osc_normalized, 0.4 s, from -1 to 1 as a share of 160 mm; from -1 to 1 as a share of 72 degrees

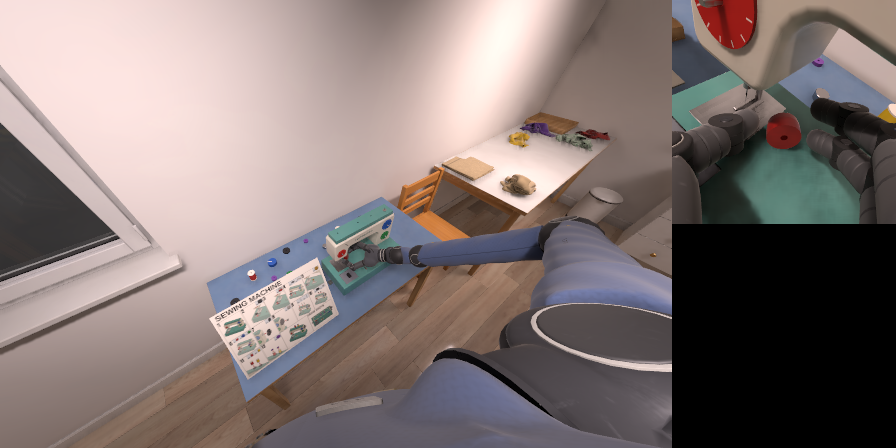R 747 -319 842, 61 64 -47, 78 -59 21, 43, tips 0 -34 177, 15 32 178, -15 32 178. Base. Head -20 45. Camera 132 -37 1746, 66 -24 -71, -34 -94 0

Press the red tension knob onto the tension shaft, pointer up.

[-0.006, -0.006, 0.002, 0.000, 0.000, 0.000, 0.51, 0.000, 0.037, 0.004, 0.000, 0.000, 0.000, 0.000, -0.019, 0.011, 0.000, 0.000, 0.000, 0.000, 0.000]
